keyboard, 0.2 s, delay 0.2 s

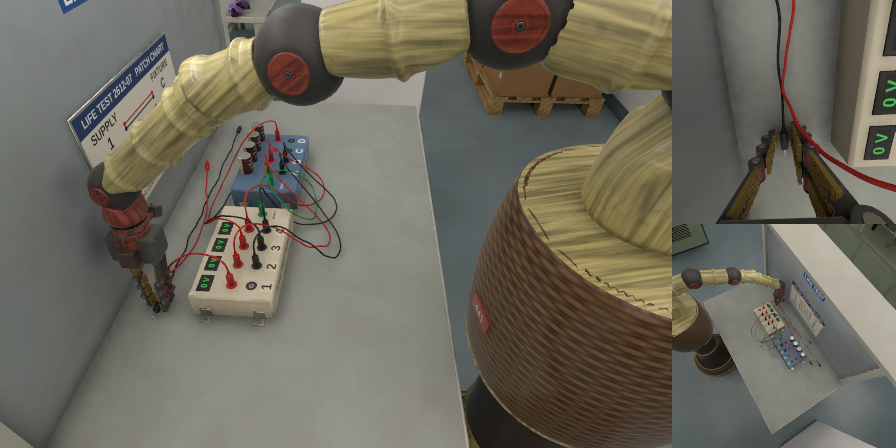R -367 708 540, 0 100 -8, 100 -1 -7, 22. Base. Camera 730, 0 68 73, 100 0 0

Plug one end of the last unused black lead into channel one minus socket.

> x22
